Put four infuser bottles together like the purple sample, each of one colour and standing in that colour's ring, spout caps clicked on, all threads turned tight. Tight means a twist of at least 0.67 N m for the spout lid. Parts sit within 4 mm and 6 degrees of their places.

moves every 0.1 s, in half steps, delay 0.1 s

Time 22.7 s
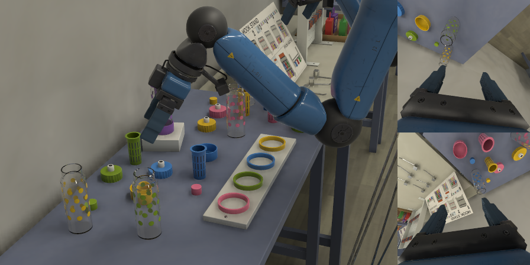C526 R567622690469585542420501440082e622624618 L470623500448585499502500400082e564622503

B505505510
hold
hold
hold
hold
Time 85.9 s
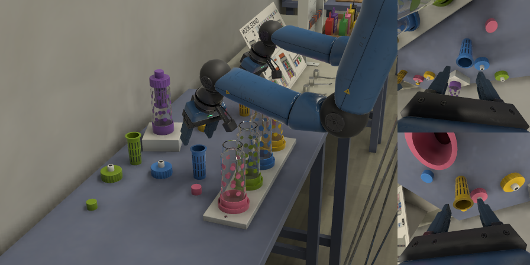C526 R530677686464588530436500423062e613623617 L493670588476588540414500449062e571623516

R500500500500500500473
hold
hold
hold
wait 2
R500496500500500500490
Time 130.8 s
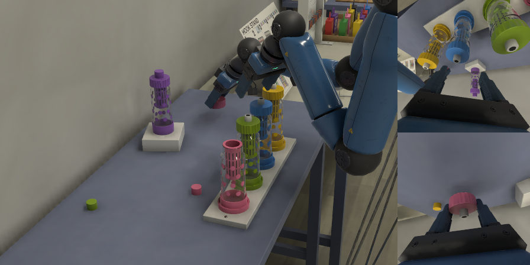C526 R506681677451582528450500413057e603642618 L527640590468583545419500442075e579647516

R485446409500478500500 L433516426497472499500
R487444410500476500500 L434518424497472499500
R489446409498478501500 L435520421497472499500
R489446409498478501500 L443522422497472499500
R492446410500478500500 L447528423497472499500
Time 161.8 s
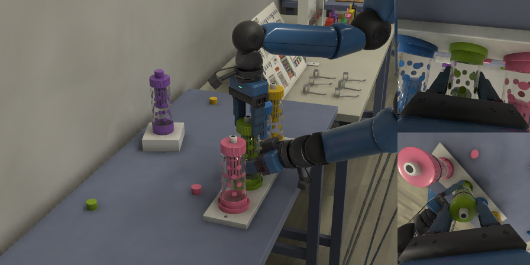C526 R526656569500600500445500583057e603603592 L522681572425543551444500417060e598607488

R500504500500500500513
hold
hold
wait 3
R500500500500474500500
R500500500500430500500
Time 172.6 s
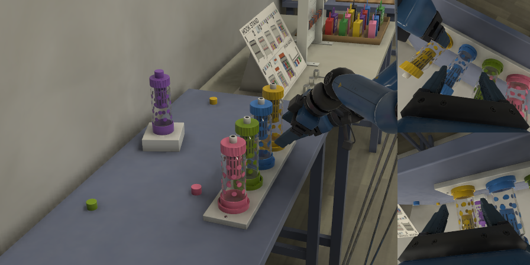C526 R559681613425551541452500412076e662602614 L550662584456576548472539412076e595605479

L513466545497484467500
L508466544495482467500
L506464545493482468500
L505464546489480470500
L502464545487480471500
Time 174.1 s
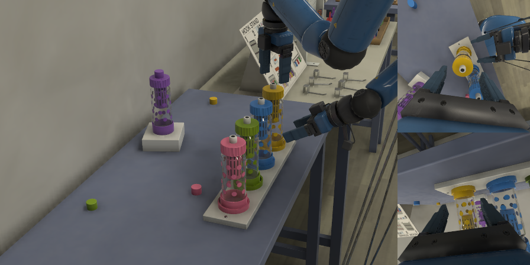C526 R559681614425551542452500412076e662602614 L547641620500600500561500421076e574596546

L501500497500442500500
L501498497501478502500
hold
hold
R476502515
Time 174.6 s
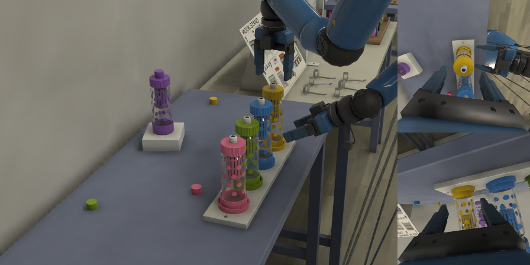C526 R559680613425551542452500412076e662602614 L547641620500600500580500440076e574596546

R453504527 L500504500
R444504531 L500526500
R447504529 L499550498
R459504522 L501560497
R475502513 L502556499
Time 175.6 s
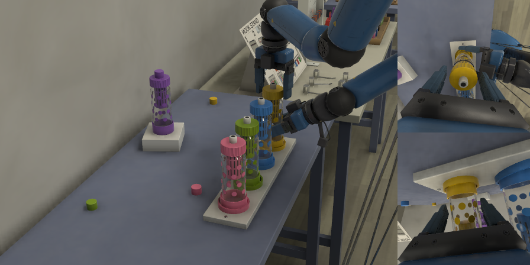C526 R545682622425551541452500412076e654605604 L548655620499600500580500440076e574596545

hold
hold
R500500500
hold
L500500500500508500500
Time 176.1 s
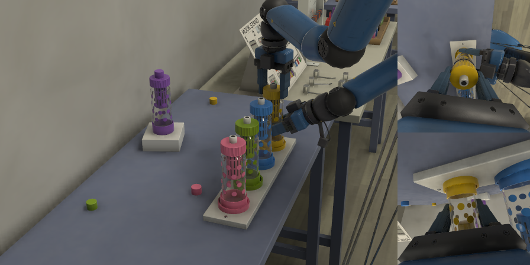C526 R545682621425551541452500412058e654605604 L548655620499600500580500440056e574596545

L500502500500546500500
L500502500499588498500
L500504500499606498500
L502504499500610500500
L502506499500610500500
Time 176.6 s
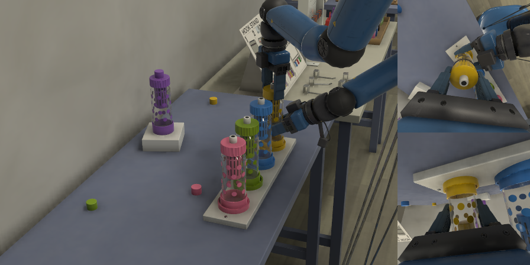C526 R545682621425551542452500412058e654605604 L547655620499600500527500404056e574596545

L502506499499610498500
L502506499499610498500
L502506499499610498500
L502506499499608498500
L501506497499608498500
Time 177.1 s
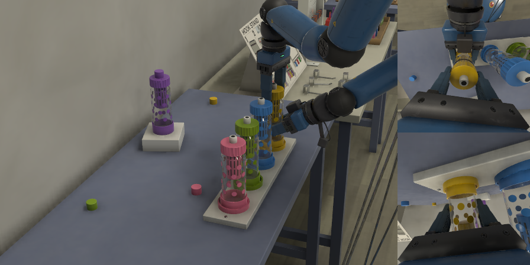C526 R545682621425551542452500412058e654605604 L547655620499600500423500436056e574596545

L501506497500610500500
L501506497500610500500
L501506497499610498500
L501506497499610498500
L501506497500610500500
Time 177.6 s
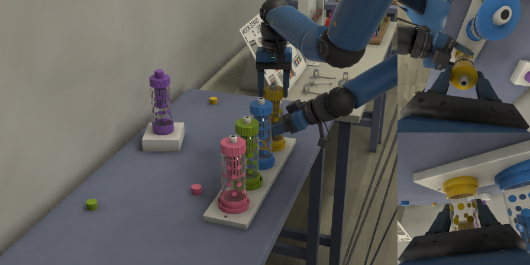C526 R545682621425552542452501412058e654605604 L548655620500600500406500534056e574596545

L501506497500610500500
L499506498500608500500
L499506498500608500500
L499506498500610500500
L499506498500610500500
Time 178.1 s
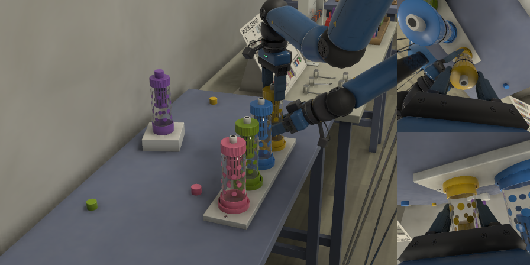C526 R545682621425552542452501412058e654605604 L548655620500600500482500598056e574596545

L499506498500610500500
L499506498500608500500
L497506499500608500500
L498506501500602500500
L500506500500564500500
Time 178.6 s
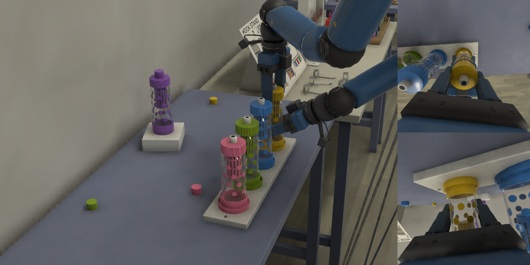C526 R545682621425552542452500412058e654605603 L548656620500600500574500567056e574596545

L500506500500522500500
hold
hold
L500504500500500500514
hold
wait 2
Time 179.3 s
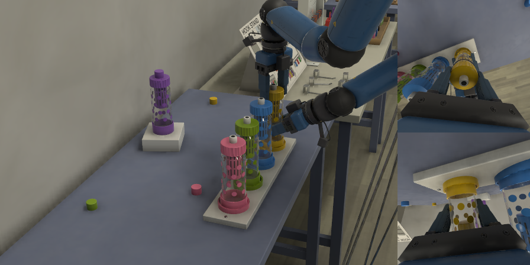C526 R545682621425551542452500412058e654605604 L548656620500600500581500559069e574596545

hold
L500500500
L500500500500474500500
L500500500500430500500
L500498500500400500500
L500498500500392500500
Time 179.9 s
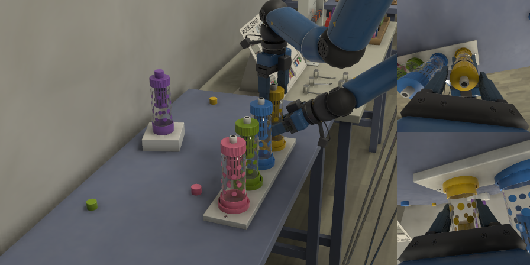C526 R545682621425551541452500412058e654605604 L548656620500600500555500583070e574596545

L500500500500392500500
L500500500500392500500
L500500500500390500500
L500500500500390500500
L500500500500392500500
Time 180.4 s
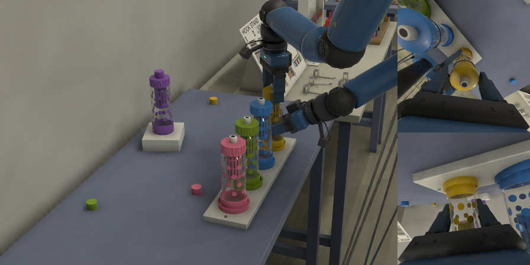C526 R545682621425551541452500412058e654605604 L548656620500600500456500590070e574597544

L500498500500390500500
L500498500500390500500
L500500500500392500500
L500500500500392500500
L500500500500390500500
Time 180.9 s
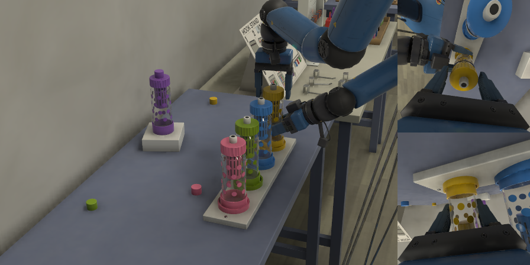C526 R545682621425551541452500412058e654605604 L548656620500600501402500518070e575597544

L500498500500392500500
L500498500500392500500
L501500502500392500500
L500500500499390498500
L500498500500390500500
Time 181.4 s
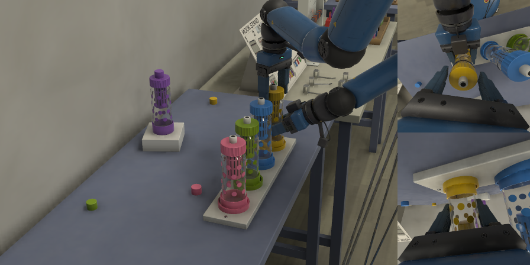C526 R545682621425551541452500412058e654605604 L548656620499600500443500418070e574596545

L500498500500390500500
L500500500500392500500
L500500500500392500500
L500500500500390500500
L500498500500390500500
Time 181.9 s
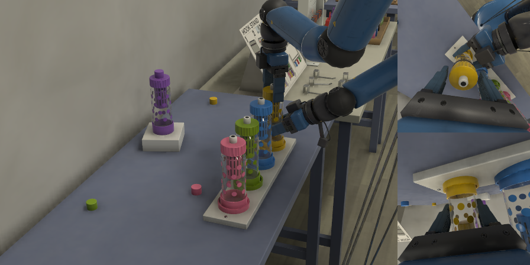C526 R545682621425551541452500412058e654605604 L548656620500600500542500409070e574596545

L500498500500390500500
L500500500501392502500
L500500500501416502500
L500500500500460500500
hold
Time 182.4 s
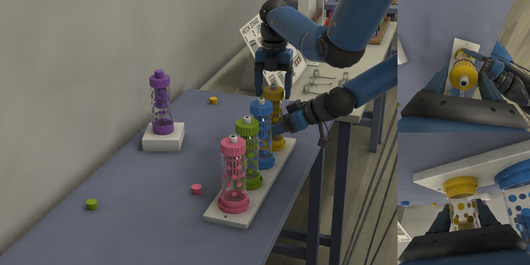C526 R545682621425551541452500412058e654605604 L548656620500600500597500476070e574596545

hold
L502500499500500500478
hold
hold
hold
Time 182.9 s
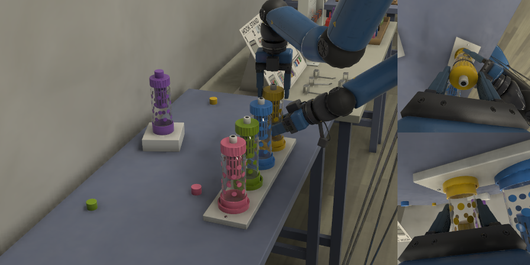C526 R545682621425551541452500412058e654605604 L548656620500600500598500478057e574596545

hold
hold
L500500500500524500500
L500500500500564500500
L500500500500592500500
L500500500500602500500
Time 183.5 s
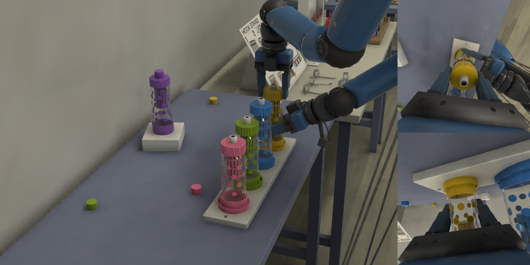C526 R545682621425551542452500412058e654605604 L548656620500600500586500448057e574596545

L500500500500602500500
L500500500500600500500
L500500500500600500500
L502500499499602498500
L502500499499602498500
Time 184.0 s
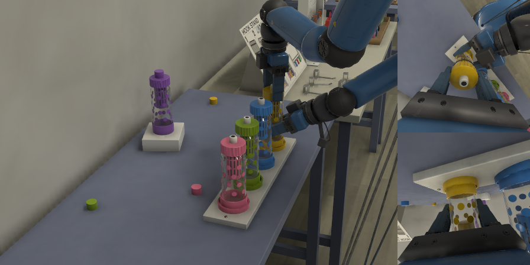C526 R545682621425551542452500412058e654605604 L547656620499600500506500400057e574596545

L502500499499602498500
L502500499499602498500
L502500499499602498500
L502500499499602498500
L502500499499600498500
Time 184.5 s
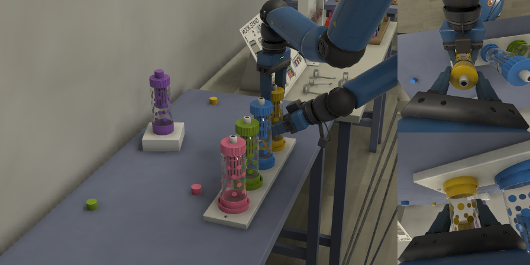C526 R545682621425551542452501412058e654605604 L548656620499600500421499439057e574596545

L501500497499602498500
L501500497499602498500
L501500497499600498500
L502500499499602498500
L499500498499602498500
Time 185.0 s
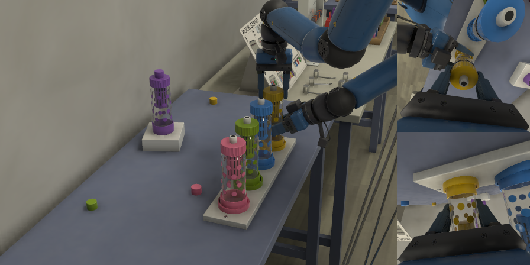C526 R545682621425551542452501412058e654605604 L548656620499600500405499530057e575596544

L499500498499600498500
L499500498499600498500
L501500497500602500500
L501500497500602500500
L499500498497602499500
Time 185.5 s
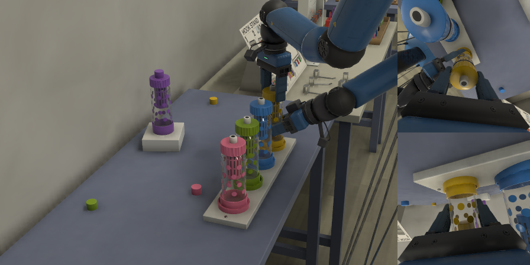C526 R545682621425551543451501413058e653606604 L548656620500600501469499595057e575597544

L499500498497596499500
L501500497498578501500
L501500497498554501500
hold
L502500499500512500500
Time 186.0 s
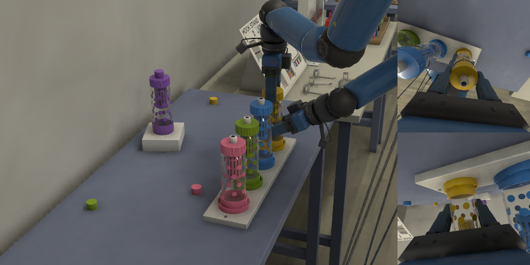C526 R546682621426551543450500414056e654605604 L547656620500600500530500595057e574596545

hold
R493500505500494500490
hold
hold
R493500505500492500520 L502502499499508498519
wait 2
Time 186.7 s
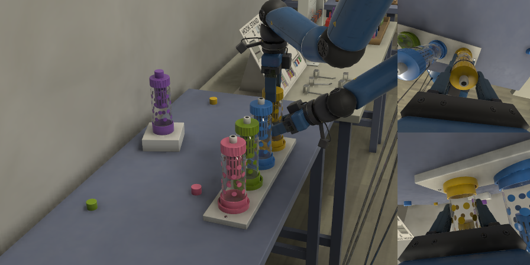C526 R546682621426551543450500414056e654605604 L547656620500600500531500595057e574596545

R493500505500494500500
L501500502500506500500
hold
L500498500
hold
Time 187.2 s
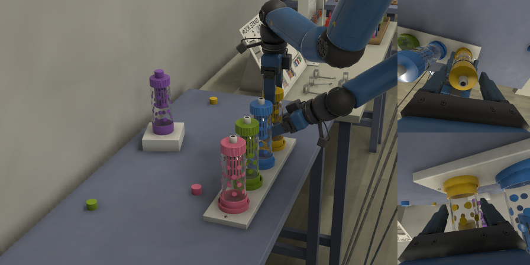C526 R545682622425551542452500413076e654605604 L548657620500600500535500594076e574596545

R517498488 L500498500500476500500
R544496475 L500500500500432500500
R562494467 L500500500500402500500
R567494464 L500500500500394500500
R545494459501492502500 L500500500500394500500
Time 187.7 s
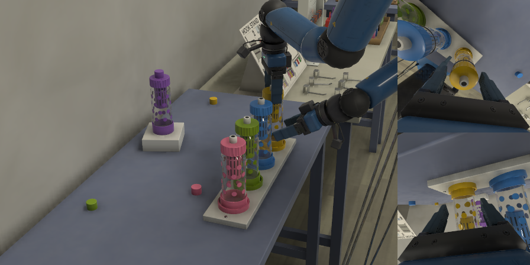C526 R557681615425551542452500412076e661603612 L548656620500600500471500596076e574596544

R508496449502478506500 L500500500500392500500
R483498440503468507500 L500500500500392500500
R477498436503464507500 L500500500500392500500
R479498435501464508500 L499498498500394500500
R481498436501464508500 L500498500500394500500
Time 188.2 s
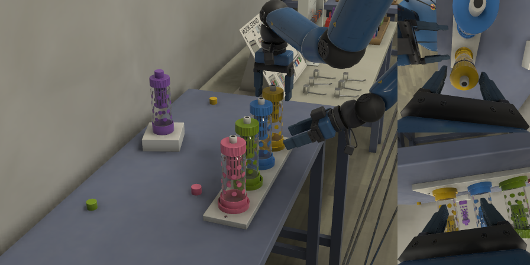C526 R555680599413545520478500403076e660602616 L548657620500600501403500525076e575597544

R488498451501472506500 L500500500500394500500
R494498476 L500500500500392500500
L500500500499392498500
L500500500499394498500
L500498500500392500500
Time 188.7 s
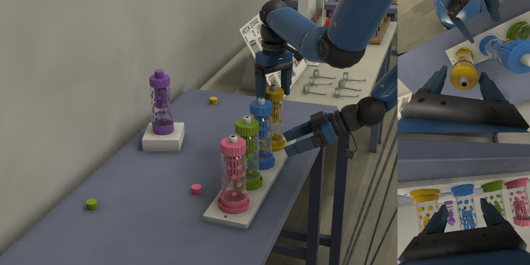C526 R553680593410543509490500401076e659603616 L548657620500600500422500438076e574596545

L500498500500392500500
L502500499500394500500
L500500500500394500500
L500500500500392500500
L500500500500392500500
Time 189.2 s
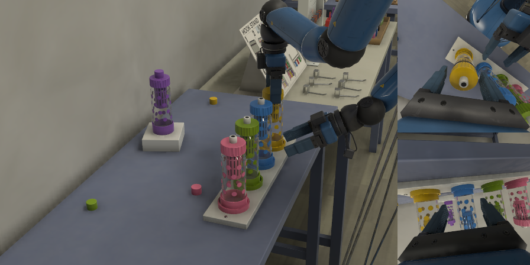C526 R553680593410543509490500401076e659603616 L548656620500600500522500403076e574596545

L499480498500418500500
R500500500 L500446500500462500500
L496432491500486500500
L491442473500486500500
L483462455500476500500
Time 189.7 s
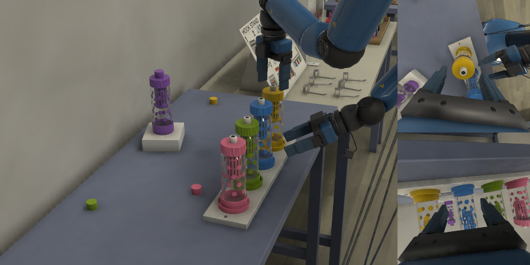C526 R553680593410543509490500401076e659603616 L547644617500600500561500421076e574597543

L476482445500470500500
L473494438498466501500
L472498436497466499500
L472498436499466498500
L472496436500464500500
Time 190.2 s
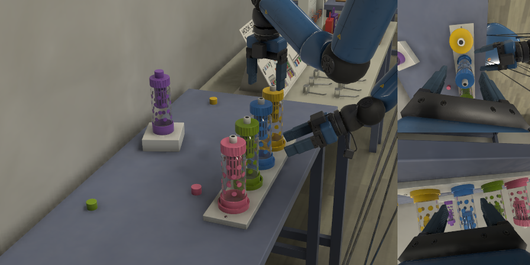C526 R553680593410543509490500401076e659603616 L540642603500600500581500441076e574601534

L480496450498472501500
L492500477498488501500
L498500496
hold
hold
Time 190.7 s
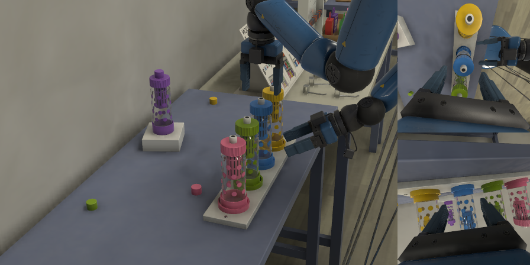C526 R553680593410543509490500401076e659603616 L537641594500600500589500454076e575603527

R465502504
R429504507 L500504500
R416504508 L499526498
R421506508 L499550498
R440504508 L500562500
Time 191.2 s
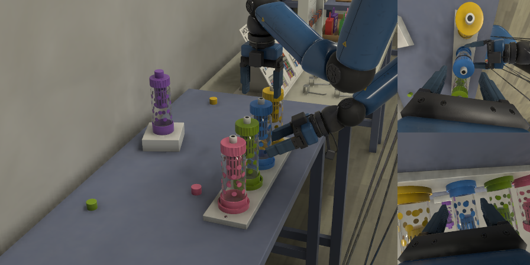C526 R536681594410542509490500401076e649606606 L537647594500600499589500454076e576604527

R466502506 L501556502
R486500504 L503532501
L503510501
R502500499
R501500497500500500472 L500498500500500500472
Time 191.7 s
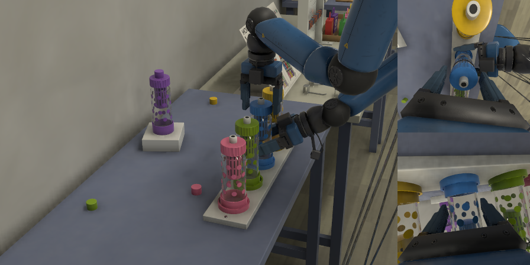C526 R532681595410543509490500401076e646607605 L537655595500600499589500454076e576604526

R499500498
hold
L500500500
hold
hold
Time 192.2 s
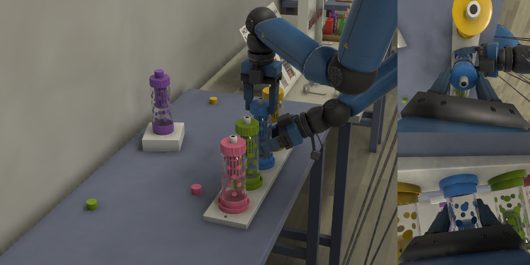C526 R531681595410543509490500401060e646607605 L537655595500600500589500454056e576604526

L502500499500508500500
L499500498500546500500
L499502498500586500500
L500504500500604500500
L500504500500610500500
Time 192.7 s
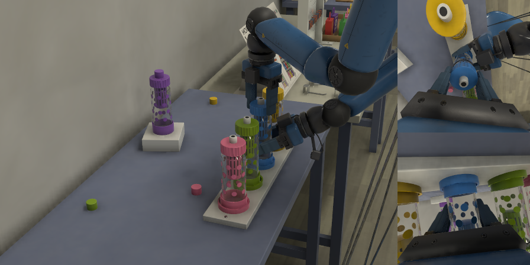C526 R531681595410543509490500401059e646607605 L537655595500600500561500421056e576604526

L500506500500610500500
L500506500500610500500
L500506500500610500500
L500506500500608500500
L500506500500608500500
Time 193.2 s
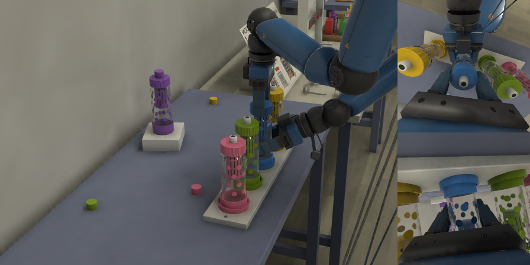C526 R532681595410543509489499401059e646607605 L537655595499600500462500408056e576604525

L500506500499610498500
L500506500499610498500
L500506500500610500500
L500506500500610500500
L500506500499610498500
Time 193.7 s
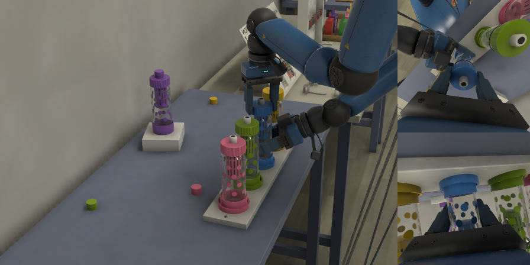C526 R532681595410543509489499401059e646607605 L537655594500600500400500497056e576604525

L500506500500610500500
L503506501500608500500
L503506501500608500500
L502506499500610500500
L502506499500610500500
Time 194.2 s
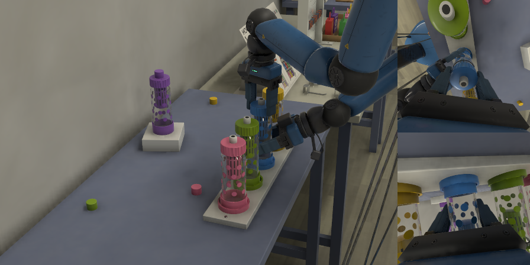C526 R532681595410542509489499401059e646607605 L537655595500600501447499585056e576604525

L502506499500610500500
L502506499498610501500
L502506499498608501500
L502506499500608500500
L502506499500602500500
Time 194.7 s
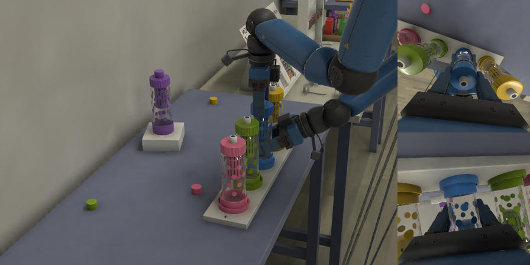C526 R532681595410542509489499401059e646607605 L537656595500600500546500589056e576604525

L502506499500564500500
hold
L500506500500504500500
hold
hold
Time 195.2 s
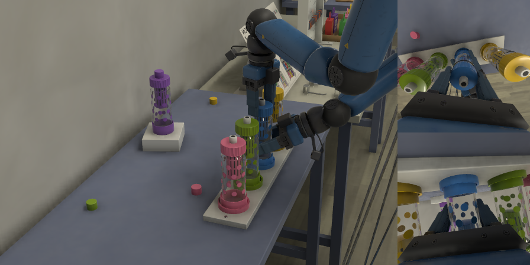C526 R532681595410543509489499401059e646607605 L537656595500600500569500572056e576604526

L501506497500498500514
hold
hold
hold
L501500502500492500500
L501498502500454500500
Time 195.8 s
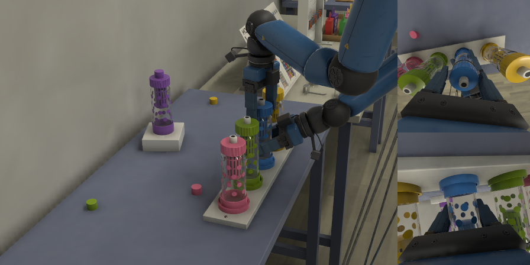C526 R531681595410543509490500401059e646607605 L537657594500600500568500573070e576604525

L500498500500412500500
L500498500500394500500
L500498500500392500500
L500498500500390500500
L500500500500390500500
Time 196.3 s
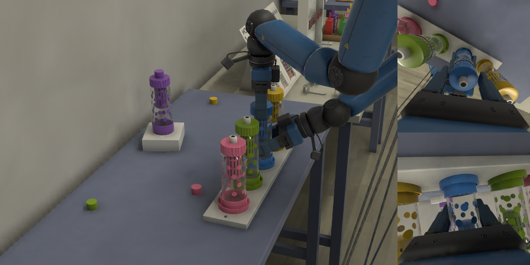C526 R531681595410543509490500401059e646607605 L537656595500600500490500599070e576604525

L500500500500392500500
L502500499498392501500
L502498499498390501500
L500498500500390500500
L500500500500392500500
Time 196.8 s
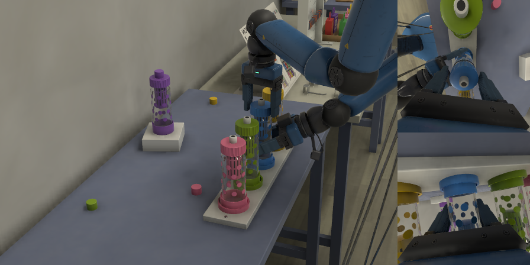C526 R532681595410543509490500401059e646607605 L537656595500600500409500541070e576604525

L500500500500390500500
L500498500500390500500
L500498500500392500500
L500500500500392500500
L500500500500390500500
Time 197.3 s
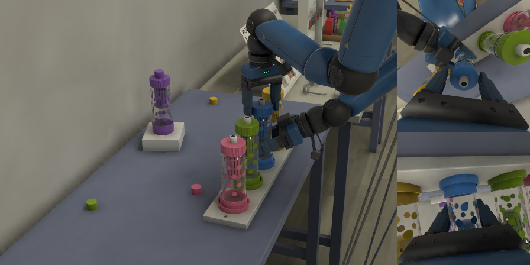C526 R532681595410543509490500401059e646607605 L537656595500600500418500442070e576604525

L500498500500390500500
L500498500500392500500
L500500500500392500500
L499500498500390500500
L500498500500390500500
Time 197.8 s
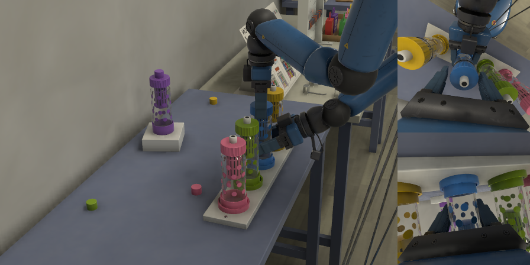C526 R532681595410543509490500401059e646607605 L537656595500600500509500400070e576604526

L502498499500390500500
L502500499501392502500
L500500500501392502500
L500500500500390500500
L500498500500398500500
